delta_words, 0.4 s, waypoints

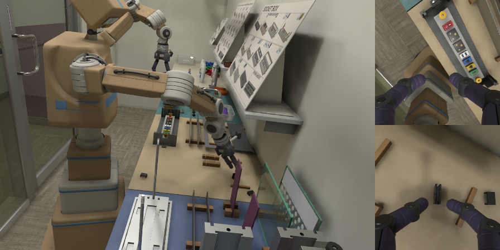R 265 572 906, 50 86 11, 41 -12 -90, 24, tips 0 -21 146, 0 20 147. L -107 345 1378, 0 100 0, 86 0 -52, 32, tips 0 24 146, 0 -24 147. Base. Camera 627, 5 40 91, 99 -12 0

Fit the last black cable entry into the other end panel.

R right 16 down 30 away 4 tipright 1 open 1t500500500i500500500 L right 0 open 1t500500500i500500500
